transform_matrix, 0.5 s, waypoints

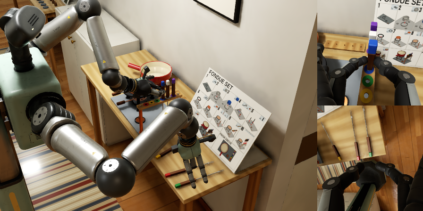R 485 -428 203, 25 24 -94, -17 -94 -28, 20, tips 0 -20 145, 23 98 133, 0 18 146, -23 103 129. L 603 -4 223, 89 5 -46, 5 -100 0, 9, tips 0 16 145, 23 -87 140, 0 -11 147, -23 -88 140. Base. Camera -68 -1207 1135, 39 71 -59, 87 -49 -1
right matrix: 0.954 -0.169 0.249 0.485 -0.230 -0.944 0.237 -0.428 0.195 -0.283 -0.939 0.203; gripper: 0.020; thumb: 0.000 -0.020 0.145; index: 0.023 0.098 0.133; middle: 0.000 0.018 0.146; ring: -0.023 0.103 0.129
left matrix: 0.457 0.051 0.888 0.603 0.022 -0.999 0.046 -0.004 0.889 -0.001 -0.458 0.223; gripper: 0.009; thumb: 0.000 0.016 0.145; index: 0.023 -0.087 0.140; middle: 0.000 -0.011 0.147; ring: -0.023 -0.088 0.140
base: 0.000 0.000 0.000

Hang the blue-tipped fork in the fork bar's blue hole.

right matrix: 0.954 -0.169 0.249 0.485 -0.230 -0.944 0.237 -0.428 0.194 -0.283 -0.939 0.202; index: 0.023 0.102 0.129; ring: -0.023 0.103 0.130
left matrix: 0.465 0.051 0.884 0.602 0.018 -0.999 0.048 -0.002 0.885 -0.007 -0.466 0.219; gripper: 0.000; thumb: 0.000 0.012 0.143; middle: 0.000 -0.006 0.144
